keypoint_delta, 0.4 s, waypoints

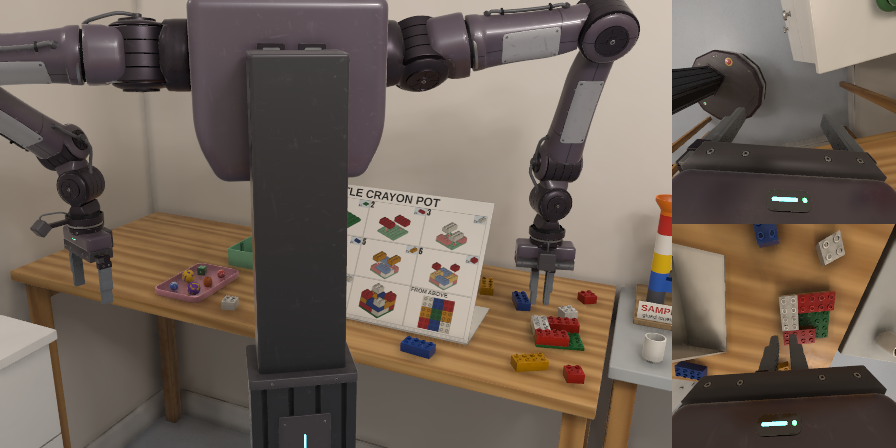R 423 570 1260, 0 100 0, 99 0 -16, 14. L -473 528 1203, 0 100 0, -70 0 71, 110. Base. Camera 663, 0 31 95, 100 -1 0

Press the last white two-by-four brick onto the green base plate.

R415484415450499507548499491 L500500500500501500500500500 B500500500
